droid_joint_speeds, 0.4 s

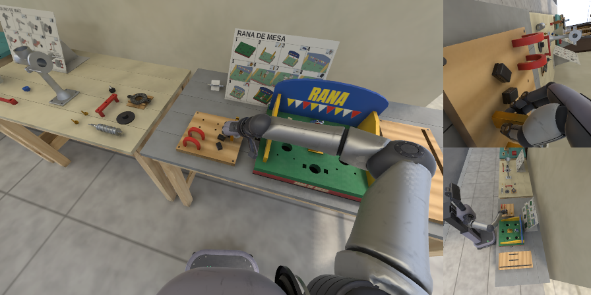R joints 93 42 71 101 -113 -31 -11, 561 -26 -4, 46 -12 -88, 26 97 0, 7, tips 13 29 104, 20 49 105, 6 49 105, -8 34 53. Torso joints 717. Base. Camera 124 1 529, 58 2 -82, 3 -100 0

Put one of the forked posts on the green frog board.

[0.14, 0.04, 0.04, 0.07, 0.19, -0.10, -0.09, 1.00, 0.000, 0.000, 0.000, 0.000, 0.000, 0.000, 0.000, 0.000, 0.000, 0.000, 0.000, -0.005, -0.006, 0.000, 0.000, 0.000]
